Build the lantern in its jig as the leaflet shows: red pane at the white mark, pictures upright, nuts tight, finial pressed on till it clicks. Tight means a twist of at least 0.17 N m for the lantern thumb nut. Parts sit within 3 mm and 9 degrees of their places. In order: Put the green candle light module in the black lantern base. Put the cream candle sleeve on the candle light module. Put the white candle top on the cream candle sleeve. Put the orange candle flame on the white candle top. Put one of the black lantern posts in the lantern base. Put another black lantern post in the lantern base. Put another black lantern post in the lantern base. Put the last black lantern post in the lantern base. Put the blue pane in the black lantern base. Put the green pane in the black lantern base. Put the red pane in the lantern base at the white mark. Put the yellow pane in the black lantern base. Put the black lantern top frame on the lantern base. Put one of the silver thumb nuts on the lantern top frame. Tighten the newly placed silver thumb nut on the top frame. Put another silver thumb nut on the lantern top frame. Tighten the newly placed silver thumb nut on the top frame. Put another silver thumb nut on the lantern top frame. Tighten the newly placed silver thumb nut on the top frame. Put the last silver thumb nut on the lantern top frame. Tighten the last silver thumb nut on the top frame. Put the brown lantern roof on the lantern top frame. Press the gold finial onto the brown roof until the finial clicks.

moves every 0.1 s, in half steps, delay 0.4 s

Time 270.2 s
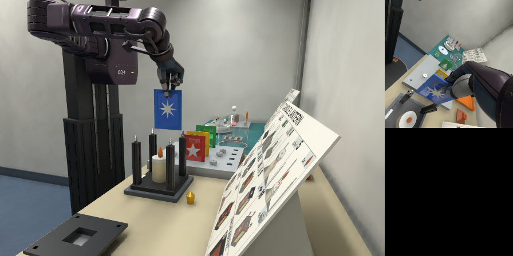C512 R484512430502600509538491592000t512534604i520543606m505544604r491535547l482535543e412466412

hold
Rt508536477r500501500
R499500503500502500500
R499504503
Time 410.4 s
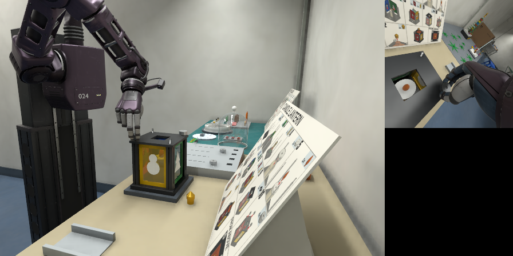C512 R465537409499600502512502401019t513521604i520553606m505553605r492536547l482535543e424447400

R500500500501384497500t500502500r500498502l500500502e384598418
R500498500501386497500i501501500r500499505l500498504
R500498500501400497500r500499503l500499502
R501498502502416496500r500500502l501498503
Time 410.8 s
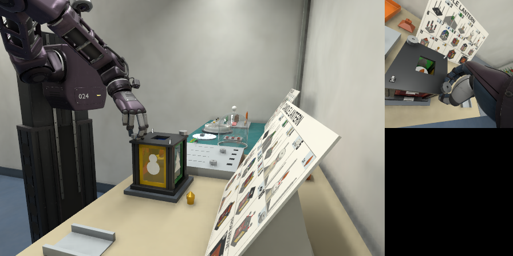C512 R465537410499600502578502438028t512517604i519558606m505558605r492536547l482535543e407456382

R503498501502426496500r500500502l501499503e485508495
R504498499501430497500
R502500499501428497500
R501500502502424499500r500500502l500500501
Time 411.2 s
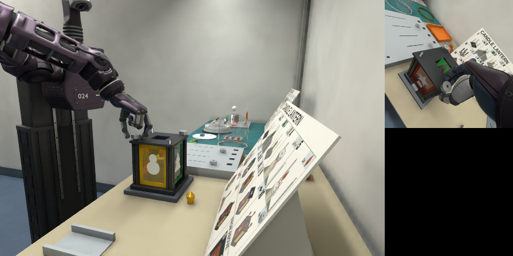C512 R464537410498600501600502509028t513519604i520560606m505559605r492534551l481534546e390467372

R499500503502414499500l500500501
R499500506501398497500r500500502e552544502
R501500504501386497500
R501498504501384497500
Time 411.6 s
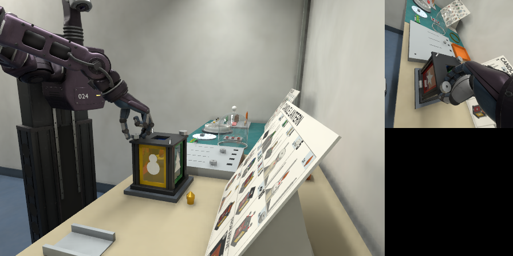C512 R465537409499600501582500557028t513519604i520560606m505559605r492534553l482533549e389471370

R501498504502416499500
R499500503502458499500e534504511
hold
hold
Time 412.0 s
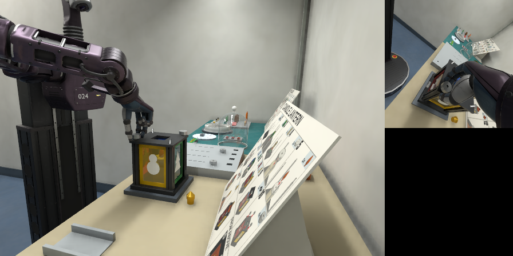C512 R464537409499600502530499596028t513519604i520560606m505559605r492534555l482533550e398481370

hold
Rt500505500i500493499m500495500
hold
Rt500505500i500493500m500495500
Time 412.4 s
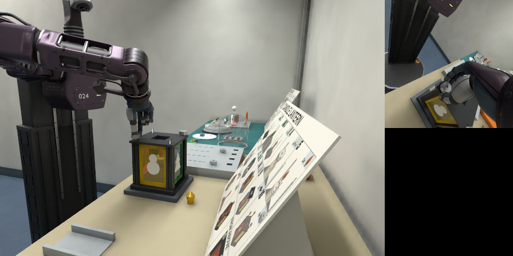C512 R465537409500600503492497600028t513519604i520560606m505559605r492534555l482533550e406483373

Rt500504500i499500500m500499500
Rt500504499i499498499m500498499
Rt501510497i499495498m500495498r500500498l500501498
Rt501514495i499491497m500492496l501500498
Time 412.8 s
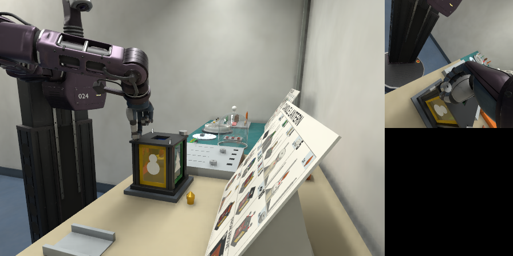C512 R465537409499600503492497600021t513522605i520556605m505556606r492534555l482533550e406483373

Rm500492497r500500498l501500498
R499498503498514501500t501514496m500492497r500500498l501500498
R499498503498554501500r500500498
R498498501498592501500r500500498l500500498e429484479
R498498501498612501500r500500498l500500498
R498498501498612501500e432458492
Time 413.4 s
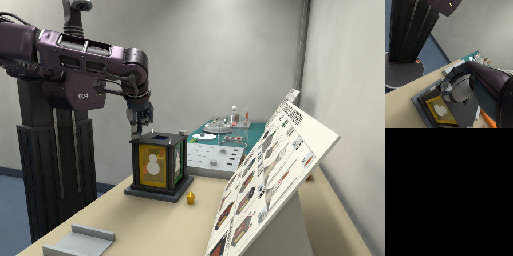C512 R465537409499600503492497600018t513524604i520554605m505555605r492534553l483533548e406483373

R501498502500596500500t503514496r500500498l500500498
R501498502500582500500e475442509
R499498503501572502500e486448512
R498498504499572503500r499501498l500501499e492476505
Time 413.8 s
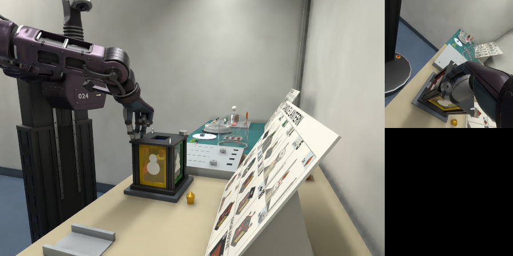C512 R464537409499600501543499590017t512524604i521554605m506555605r492534551l483533546e395480370

R498500504499572503500e492514496
R499498503500574500500e499536491
R501498502500588500500
R501498502498604501500
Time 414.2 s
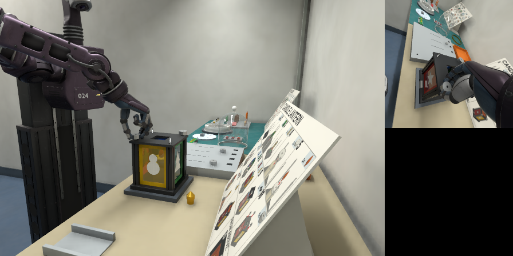C512 R464537409499600502587500550017t513524604i521554605m506554605r492534549l482533544e389469371

R502498503499616503500e580494519
R502498503499618503500e601454541
R502498503498618504500e616416572
R501498502496618505500e617396598
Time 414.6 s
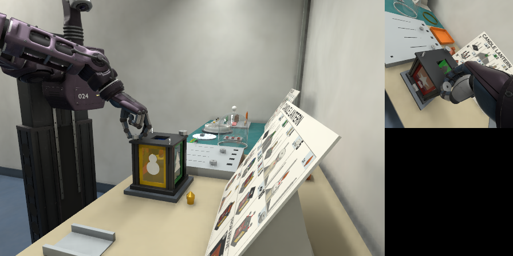C512 R464537409499600502600501500017t512524604i521554605m505555605r491535547l482534543e389473370

R499498503496618505500e603402614
R498498501498616504500e586416620
R498498501497582502500e555448588
R501496502498540501500
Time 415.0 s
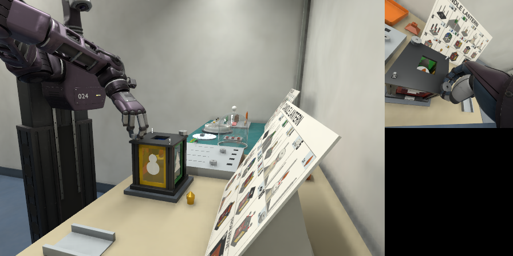C512 R465537410500600504570503429017t512524604i520554605m505554605r491535547l482534543e408466377

hold
hold
R499498503
hold
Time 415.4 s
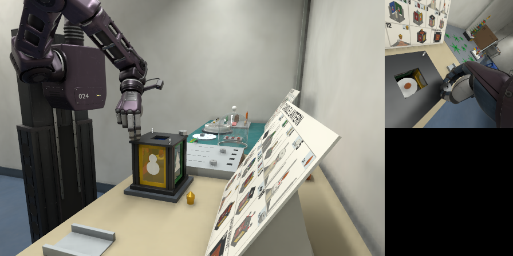C512 R465537410500600502505502400017t512524604i520554605m505554605r491535547l482534543e424450398

Rt502509498i499496499m500496499r500501500l500501500
R499498503500494500500t500502500i500499500m500499500r500501500l500501500e498490508
R499498503500474500500t500498500i500502500m500502500r500499500l500499500e491484504
R499498503500436500500t500496500i500504500m500504500r500499500l500499500
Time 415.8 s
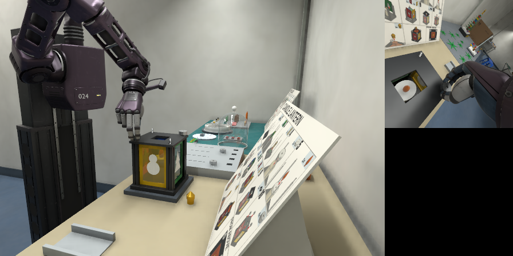C512 R465537409500600502501502400017t512524604i520554605m505554605r491535547l482534543e425449399

R499500503502404499500
R498500504501388497500e421528416
R498500504501386497500r500500503l500500502e400568388
R498500501501386497500i500501500m500501500e386600384
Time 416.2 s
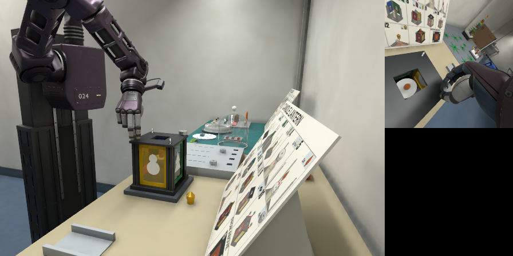C512 R465537409499600502513502401021t512522605i521555605m505556605r491535548l482534543e425448400

R500500500502386496500l501500502e380608401
R500498500502390496500r500500502e393594431
R500500500501394497500l500500501
R498500501501408497500r500500502l500500501
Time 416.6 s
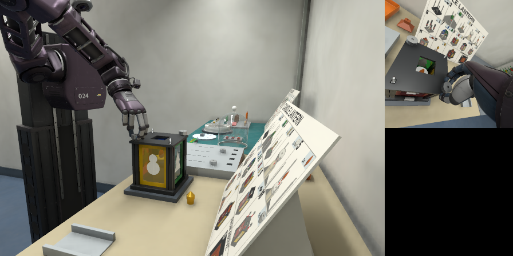C512 R465537410499600502578502437026t512519605i520558605m505559605r491534549l481534544e411453385

R501498502502418496500l500500501e476504496
R503498501502424496500r500500502l500500501
R503498501501424497500l500500501
R503500501501422497500r500500502l500500501
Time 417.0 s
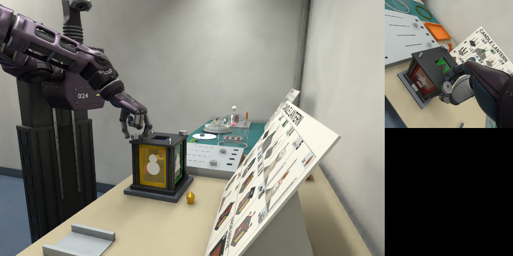C512 R464537409498600501600502507027t512519605i520559605m505559605r492534551l482534546e391469371

R501500504502414499500l500500501
R499500503502404499500r500500502l500500501
R499498503501392497500l500500501e562538507
R501500504501386497500l501500501
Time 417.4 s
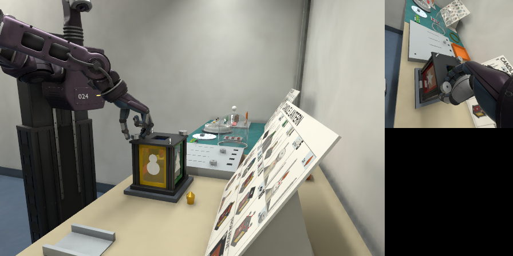C512 R465537409499600501582500557027t512519605i520559605m505559605r492534553l481534547e388471370

R501500504501402497500
R501500504502442499500l501500501
hold
hold
